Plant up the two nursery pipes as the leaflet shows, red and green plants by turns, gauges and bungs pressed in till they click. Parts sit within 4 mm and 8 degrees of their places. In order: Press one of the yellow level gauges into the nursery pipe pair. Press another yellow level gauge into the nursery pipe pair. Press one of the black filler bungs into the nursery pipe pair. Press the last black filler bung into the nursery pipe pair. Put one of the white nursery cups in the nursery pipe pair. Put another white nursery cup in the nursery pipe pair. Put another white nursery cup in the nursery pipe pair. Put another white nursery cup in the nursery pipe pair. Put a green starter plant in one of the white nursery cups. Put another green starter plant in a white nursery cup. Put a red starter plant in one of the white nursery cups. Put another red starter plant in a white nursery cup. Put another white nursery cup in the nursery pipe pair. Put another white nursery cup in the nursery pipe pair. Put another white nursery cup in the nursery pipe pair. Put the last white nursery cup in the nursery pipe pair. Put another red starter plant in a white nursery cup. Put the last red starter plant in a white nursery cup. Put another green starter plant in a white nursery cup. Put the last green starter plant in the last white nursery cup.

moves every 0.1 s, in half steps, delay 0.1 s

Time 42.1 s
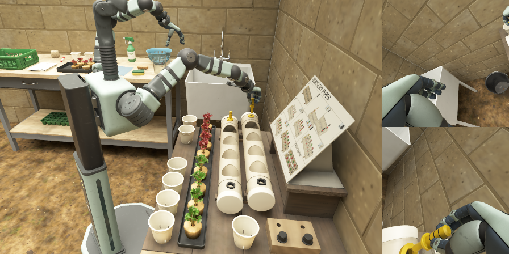C530 R585644566515598512577481561009t513528604i518551605m504548604r490545603e498576521 L481580611500600500417499444081t513510603i518411604m503410605r489410602e398548599

hold
hold
R497498497
hold
R499498496
hold
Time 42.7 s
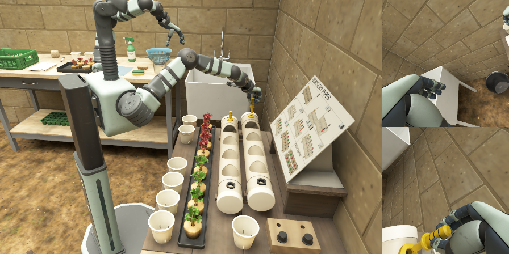C530 R585644566515598512577481561009t513528604i518551605m504548604r490545603e497576521 L481580611499600500417499444081t513510603i518411604m503410605r489410602e398548599

hold
hold
R496510495502500506500t504521491i498484493m500494497
R496520493505498509500t504524490i498482493
R499522493505498506500t504525490i499481492m500493497r500499500
R500520497t502525489
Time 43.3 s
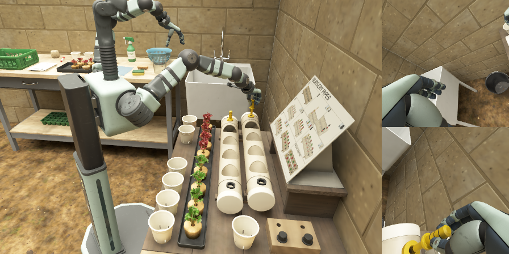C530 R585647565512598514577482561009t515528604i516551605m504547604r490545603e499577520 L481580611500600500417499444081t513510603i518411604m503410605r489410602e398548599

R499522498
R497522500i498480491
R497526500
R497530500
R497520500t500520491i501481492m501498499
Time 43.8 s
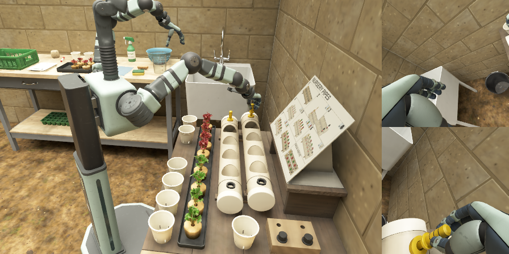C530 R585653565511598515577482561007t515529604i516552606m503545603r490544602e501580520 L481580611499600500417499444081t513510603i518411604m503410605r489410602e398548599

R497508500t498516494i502483494m501500500
Rt497516494
Rt497516494
hold
hold
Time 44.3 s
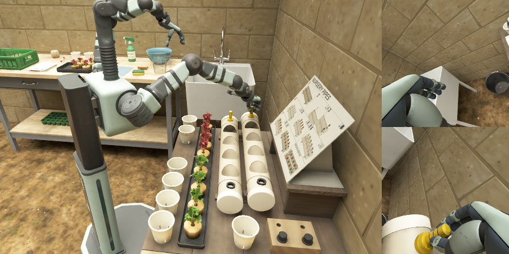C530 R585656565511598515577482561008t515529604i517552606m504546604r490544602e502581521 L481580611499600500417499444081t513510603i518411604m503410605r489410602e398548599

hold
R497498500
hold
hold
R497500500
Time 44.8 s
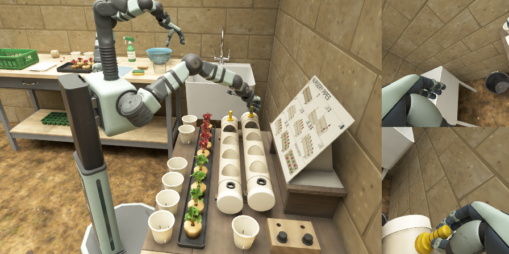C530 R585656565511598515577482561009t512528604i517551606m504547604r490544602e502582521 L481580611499600500417499444081t513510603i518411604m503410605r489410602e398548599

R497504500
R497508500
R499510498
R497514500t503519492i500483493m500496498
R497518500t504522491i500482492m500495498
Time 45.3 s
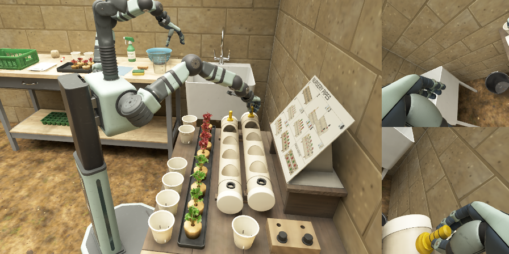C530 R585657565511598515577482561009t511528604i517551606m504547604r490544602e502582521 L481580611500600500417499444081t513510603i518411604m503410605r489410602e398548599

R497522500t504524490i499480492m500494498
R499526498500500503500
R499528498t505523490i496481491
R497532500
R498536501t505525489i497484493
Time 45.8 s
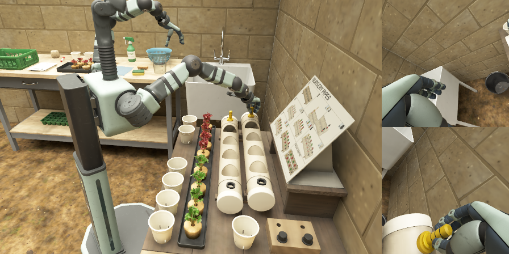C530 R585657565512598516577481561007t511529603i520550606m503547604r490544602e503583521 L480580611500600500417500444081t513510603i518411604m503410605r489410602e398548599

R499540498
R503502500498500501500
R501502502
hold
hold
